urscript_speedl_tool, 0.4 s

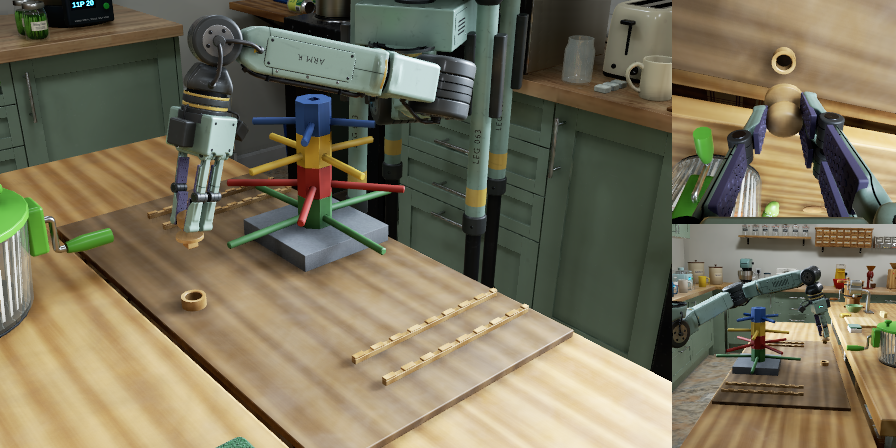R -212 463 1014, -19 96 -23, 79 0 -62, 29. Base. Camera 621, 0 43 90, 100 1 0

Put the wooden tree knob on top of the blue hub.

speedl(in_tool([0.027, -0.001, -0.245, 0.00, 0.00, -0.02]), a=5)
rq_move(213)
set_base([0.000, 0.000, 0.000])
